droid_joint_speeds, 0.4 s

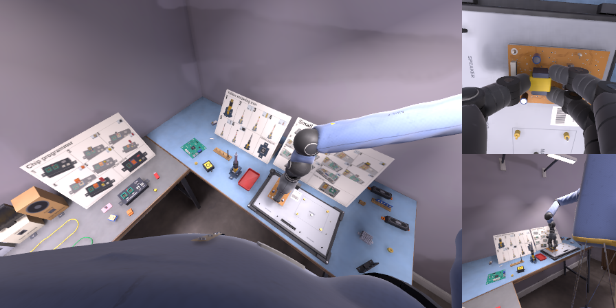R joints 92 35 -122 135 -66 -21 -152, 464 -152 842, 1 1 -100, 92 -39 1, 18, tips 0 -21 176, 15 20 177, -15 20 177. Torso joints 769. Base. Head 14 54. Camera 127 12 1574, 56 14 -81, 24 -97 0

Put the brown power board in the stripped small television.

[-0.04, 0.00, -0.01, -0.04, 0.02, -0.03, -0.03, 0.98, 0.000, 0.000, 0.000, 0.000, 0.000, 0.000, 0.000, 0.000, 0.000, -0.001, 0.000, 0.000, 0.000, 0.00, 0.00]
